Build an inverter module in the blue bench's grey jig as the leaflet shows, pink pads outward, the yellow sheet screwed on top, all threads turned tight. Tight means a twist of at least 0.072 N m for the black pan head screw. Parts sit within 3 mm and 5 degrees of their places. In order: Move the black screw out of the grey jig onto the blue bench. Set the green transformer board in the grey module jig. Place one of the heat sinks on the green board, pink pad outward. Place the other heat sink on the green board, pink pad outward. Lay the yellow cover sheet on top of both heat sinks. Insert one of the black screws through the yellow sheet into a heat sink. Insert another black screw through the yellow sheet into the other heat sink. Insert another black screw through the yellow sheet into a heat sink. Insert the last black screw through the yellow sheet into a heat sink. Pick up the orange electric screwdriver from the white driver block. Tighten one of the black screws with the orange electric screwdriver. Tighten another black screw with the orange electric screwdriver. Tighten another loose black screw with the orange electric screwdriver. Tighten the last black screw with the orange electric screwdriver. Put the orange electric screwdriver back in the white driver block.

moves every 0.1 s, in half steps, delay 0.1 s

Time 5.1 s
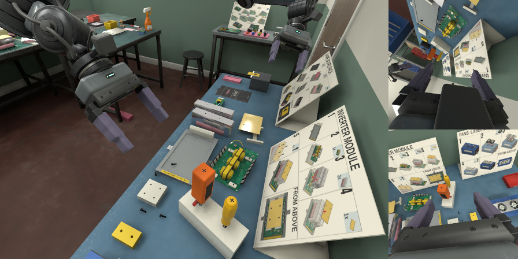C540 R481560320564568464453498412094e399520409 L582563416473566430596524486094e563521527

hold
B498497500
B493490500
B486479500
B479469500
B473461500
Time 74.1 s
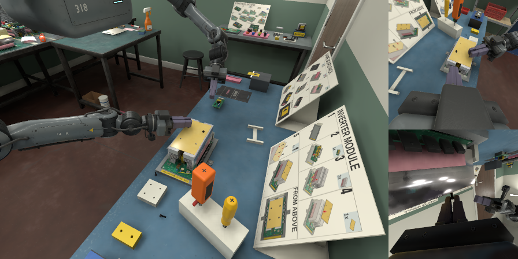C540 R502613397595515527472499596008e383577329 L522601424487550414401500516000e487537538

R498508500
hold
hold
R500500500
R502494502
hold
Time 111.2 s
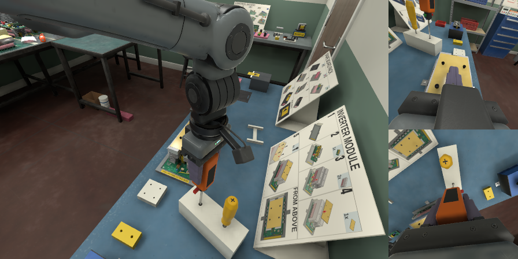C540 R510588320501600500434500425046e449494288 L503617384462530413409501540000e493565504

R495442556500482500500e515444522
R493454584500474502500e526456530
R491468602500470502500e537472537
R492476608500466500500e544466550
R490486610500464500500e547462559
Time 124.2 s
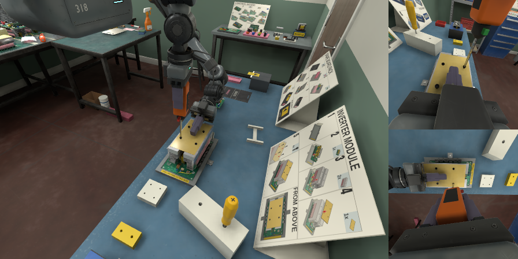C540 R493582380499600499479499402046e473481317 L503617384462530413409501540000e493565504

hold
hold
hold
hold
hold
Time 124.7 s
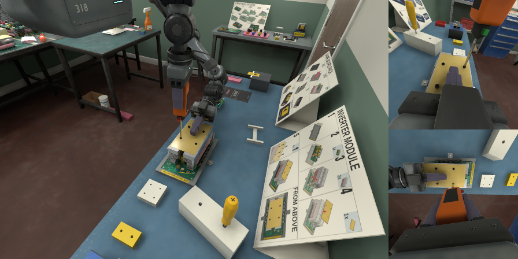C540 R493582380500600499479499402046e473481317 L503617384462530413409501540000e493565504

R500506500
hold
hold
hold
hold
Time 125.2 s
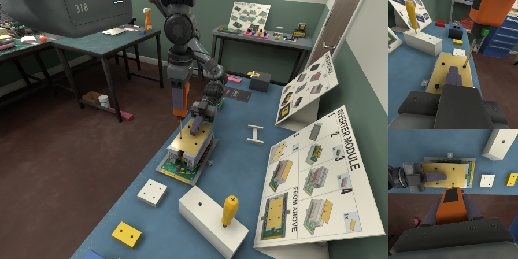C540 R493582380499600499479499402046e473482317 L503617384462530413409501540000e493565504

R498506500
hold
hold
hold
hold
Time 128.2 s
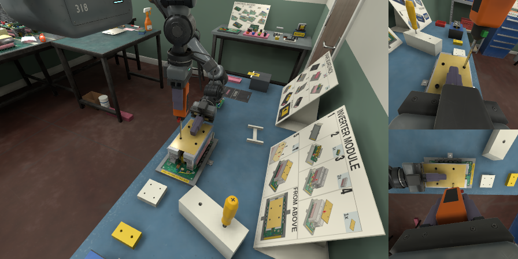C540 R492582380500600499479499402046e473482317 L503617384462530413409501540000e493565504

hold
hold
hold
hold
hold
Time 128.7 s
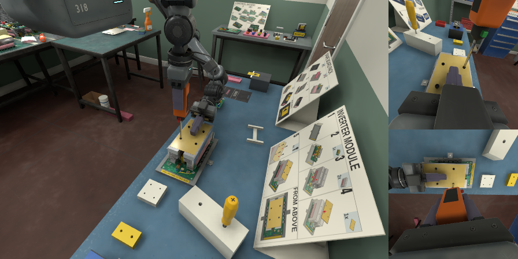C540 R493583380499600499479499402046e473482317 L503617384462530413409501540000e493565504

hold
hold
hold
hold
hold
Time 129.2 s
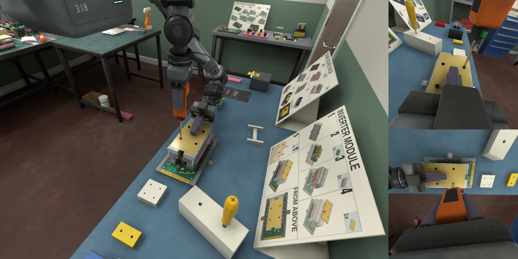C540 R493583380499600499479499402046e473482317 L503617384462530413409501540000e493565504

hold
hold
R498506500
hold
hold
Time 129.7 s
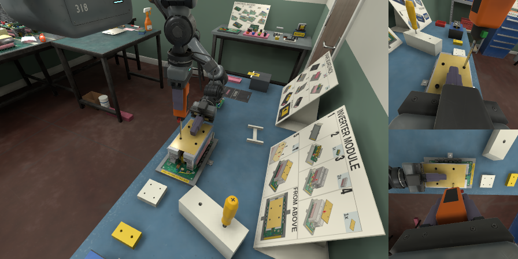C540 R493583380499600499479499402046e473482317 L503617384462530413409501540000e493565504

hold
hold
hold
hold
hold
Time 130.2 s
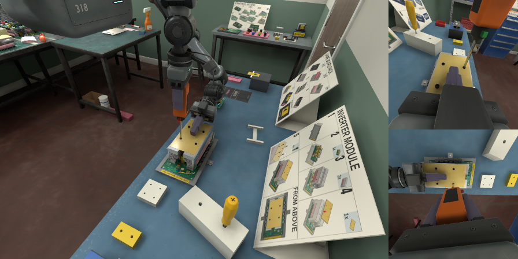C540 R493583380499600499480499402046e473482317 L503617384462530413409501540000e493565504

R498502500500498500500
R500498500500492500500
R500496500500490500500
R500496502500492500500
R500494502500492500500
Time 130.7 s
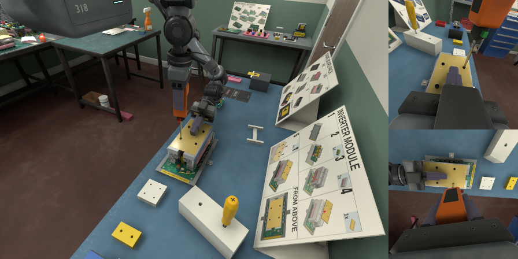C540 R492583380500600500486500401046e473482317 L503617384462530413409501540000e493566504

R500492500500490500500
R500486500
R501480504
R509478523500504500500
R516480545500510500500
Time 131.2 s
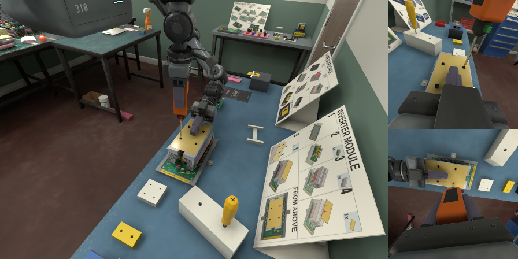C540 R493580381500600500491500400046e473480317 L503617384462530413409501540000e493565504

R526488562500514498500
R528496566500514498500
R520508551500510500500
R510516528500506500500
R505512511
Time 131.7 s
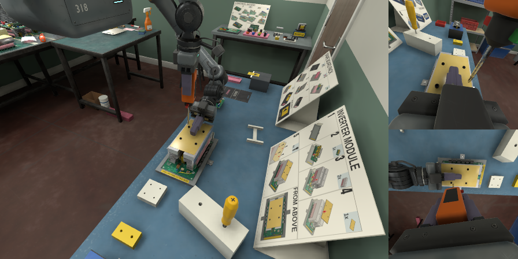C540 R499578395500600499481499402046e479481330 L503617384462530413409501540000e493565504

hold
hold
hold
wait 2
R500502500
R500510500
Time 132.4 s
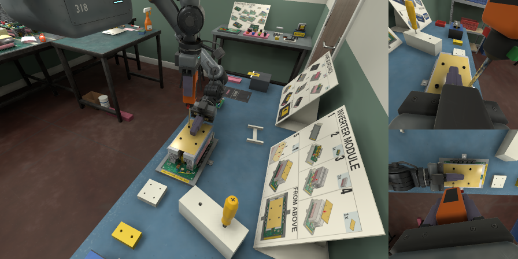C540 R499580396500600500480500402046e480482332 L503617384462530413409501540000e493565504

R498514500
R498512500
hold
R498508500
hold
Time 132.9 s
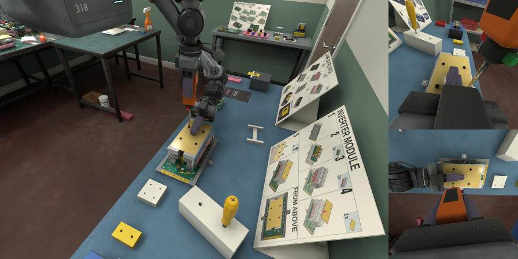C540 R499581396500600499480499402046e480483332 L503617384462530413409501540000e493565504

R498506500
hold
hold
hold
hold
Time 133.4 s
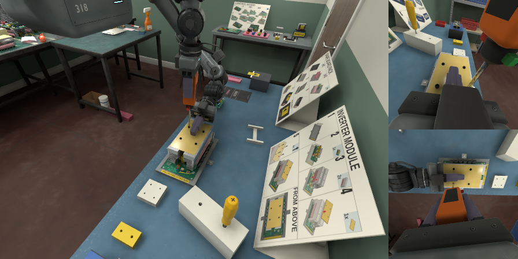C540 R499582396500600499480499402046e480483332 L503617384462530413409501540000e493565504

R498506500
hold
hold
hold
R498506500
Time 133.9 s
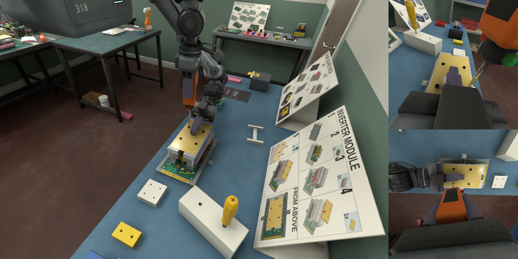C540 R499582396500600499480499402046e480483332 L503617384462530413409501540000e493565504

hold
hold
R498508500
hold
R498506500
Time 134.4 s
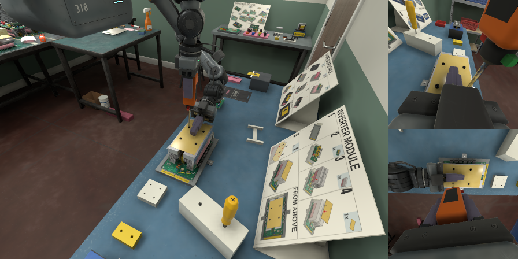C540 R499582396500600499480500402046e480483332 L503617384462530413409501540000e493565504

hold
hold
hold
hold
R498506500
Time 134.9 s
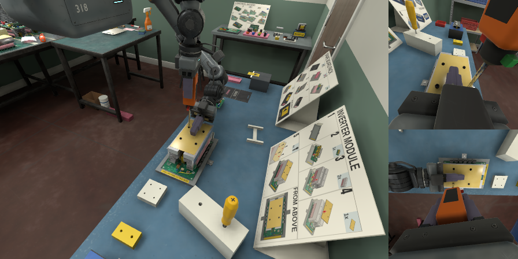C540 R499582396500600499480500402046e480484332 L503617384462530413409501540000e493565504

hold
hold
R498508500
hold
R498506500
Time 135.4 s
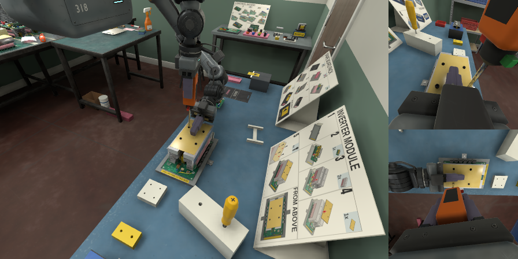C540 R499582396500600499480499402046e480484332 L503617384462530413409501540000e493565504

hold
hold
hold
hold
R498506500
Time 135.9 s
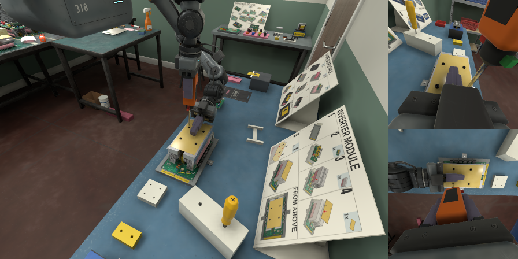C540 R499582396500600499480499402046e480484332 L503617384462530413409501540000e493565504

hold
hold
R498508500
hold
R498506500
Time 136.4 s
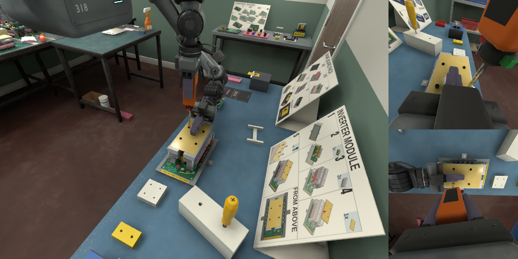C540 R499582396500600499480499402046e480484332 L503617384462530413409501540000e493565504

hold
hold
hold
hold
R498506500
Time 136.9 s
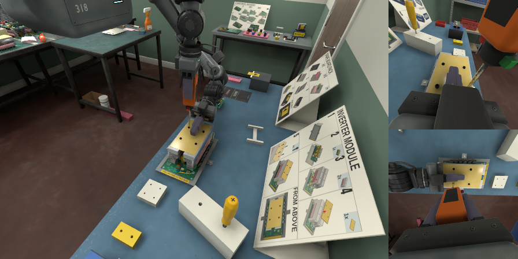C540 R499582396500600499480499402046e480484332 L503617384462530413409501540000e493565504

hold
hold
R498508500
hold
R498506500
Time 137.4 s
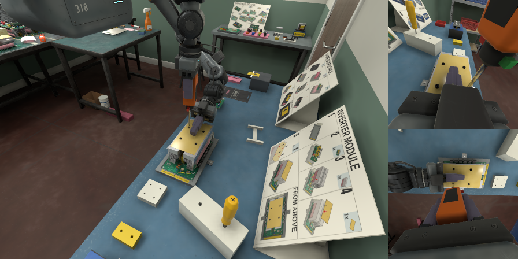C540 R499582396500600499480499402046e480484332 L503617384462530413409501540000e493565504

hold
hold
hold
hold
hold
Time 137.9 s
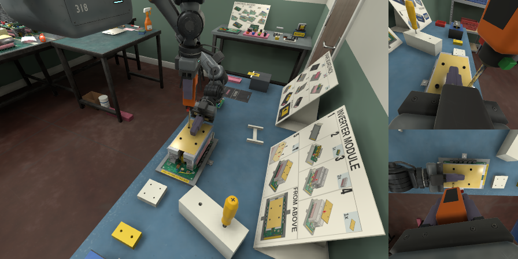C540 R499583396500600499480499402046e480484332 L503617384462530413409501540000e493565504

hold
hold
R498506500
hold
hold
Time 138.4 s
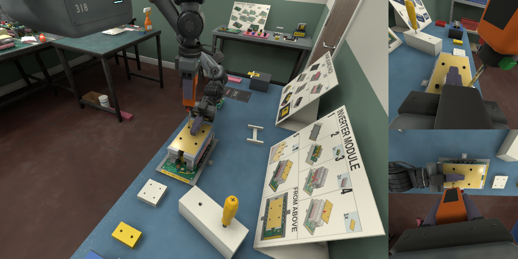C540 R499583396500600499480499402046e480484332 L503617384462530413409501540000e493565504

hold
hold
hold
hold
hold
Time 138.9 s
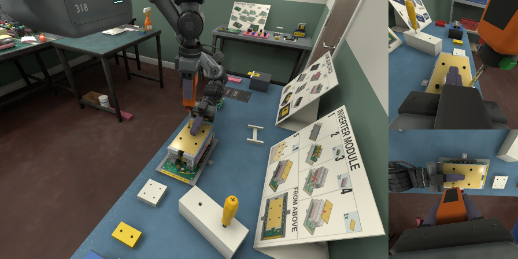C540 R499583396500600500481500402046e480484332 L503617384462530413409501540000e493565504

R500506500
hold
hold
R498504500500500500500
R498500500500496500500
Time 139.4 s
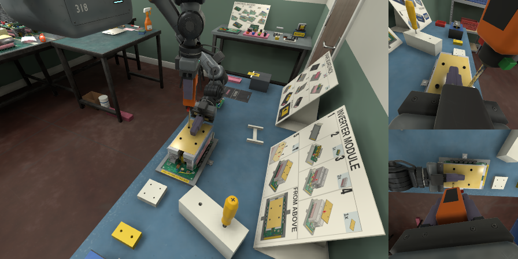C540 R499583396500600499482500402046e480484332 L503617384462530413409501540000e493565504

R498498500500492500500
R500498500500490500500
R500498500500490500500
R500496500500488500500
R500490500
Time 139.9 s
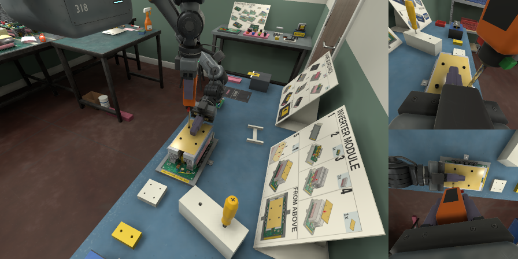C540 R499583396500600500489500401046e480483332 L503617384462530413409501540000e493565504

R500482500
R504464497500502500500
R513446496500504500500e488456496
R523436491500506500500e483436506
R534438486500510500500e482444502
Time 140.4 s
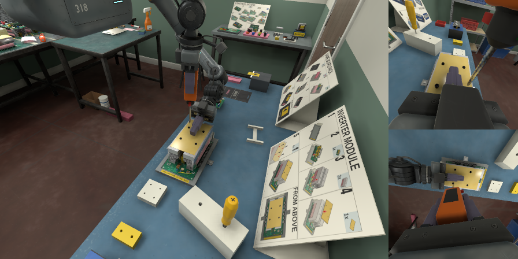C540 R500575396501600500491500400046e479478331 L503617384462530413409501540000e493565504

R541466483500510500500e490476499
R541500481500508502500e500502498
R537534483500508500500e510522503
R532556488500508500500
R519556492500506500500
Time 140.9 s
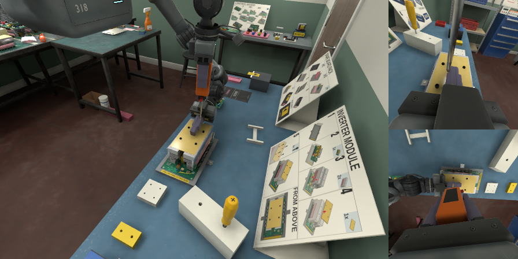C540 R511571391500600499483499401046e477473332 L503617384462530413409501540000e493565504

R508542497
R502522498
hold
R500498500
hold
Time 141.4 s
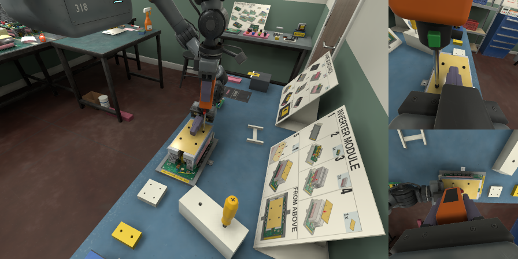C540 R513580390500600500480499402046e479479333 L503617384462530413409501540000e493565504

hold
hold
R500506500
R502512500
R502512500
R500510502
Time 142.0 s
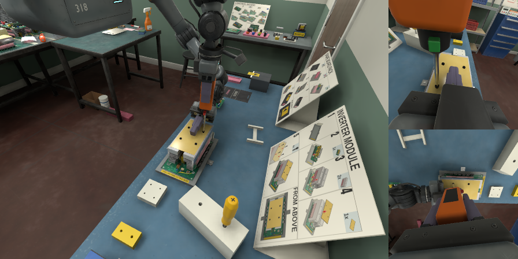C540 R514581390500600499480499402046e480480333 L503617384462530413409501540000e493565504

hold
R498508502
R498506500
hold
hold
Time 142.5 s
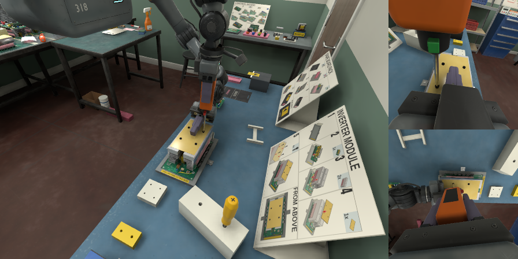C540 R514582390499600499480499402046e480480333 L503617384462530413409501540000e493565504

R500504502
hold
hold
R498506500
hold
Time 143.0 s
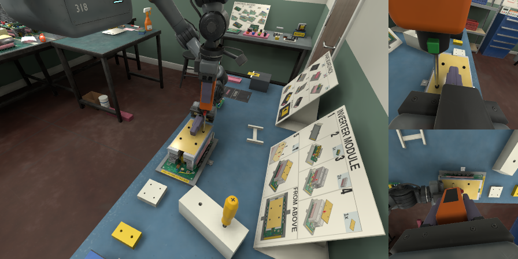C540 R514582390499600499480499402046e480480333 L503617384462530413409501540000e493565504

hold
hold
R500506502
hold
hold
